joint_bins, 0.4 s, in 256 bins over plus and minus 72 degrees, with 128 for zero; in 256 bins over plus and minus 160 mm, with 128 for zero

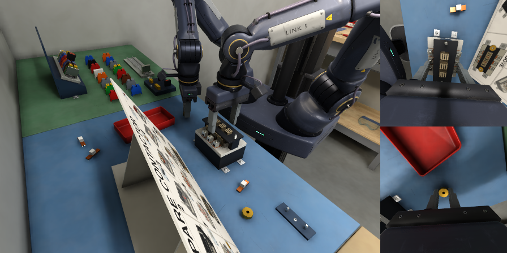R joints 25 31 49 120 -51 60 -91, 373 -152 25, 0 0 -100, -55 -83 0, 23. L joints -18 29 16 99 -27 66 -53, 418 49 109, 0 0 -100, 99 -16 0, 67. Torso joints 462. Camera 834 342 479, -55 -56 -61, -74 67 5

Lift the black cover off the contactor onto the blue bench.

128 129 127 128 127 127 129 87 128 129 128 128 127 127 128 105 128
